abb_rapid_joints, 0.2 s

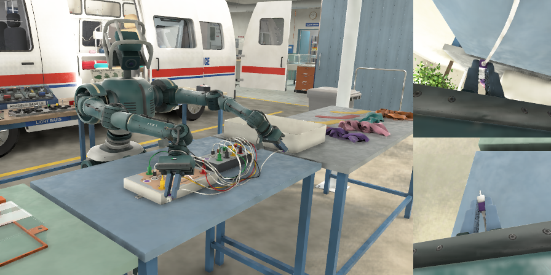R joints 90 17 -100 33 53 -75 -87, 724 -362 83, 38 -60 -70, -90 -41 -13, 12. L joints 92 11 -113 32 62 -79 -75, 710 335 82, 31 67 -67, -95 28 -16, 12. Torso joints 344. Base. Camera 1469 -1053 523, -64 73 -25, 75 66 2
T_ROB_R: MoveAbsJ [89.8,16.9,-99.7,33.2,53.1,-74.7,-86.9], vmax, fine, tool0;
T_ROB_R: g_MoveTo 11.9;
T_ROB_L: MoveAbsJ [92.5,11.2,-112.9,31.9,62.1,-78.9,-75.1], vmax, fine, tool0;
T_ROB_L: g_MoveTo 11.8;
Set_torso [344.3];
Set_base [0.0,0.0,0.0];

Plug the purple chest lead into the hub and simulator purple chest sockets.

T_ROB_R: MoveAbsJ [92.5,17.7,-96.2,33.5,56.5,-78.7,-84.5], vmax, fine, tool0;
T_ROB_R: g_MoveTo 6.3;
T_ROB_L: MoveAbsJ [96.5,11.3,-113.6,34.3,68.0,-82.1,-67.9], vmax, fine, tool0;
T_ROB_L: g_MoveTo 6.2;
Set_base [-0.1,0.0,0.0];
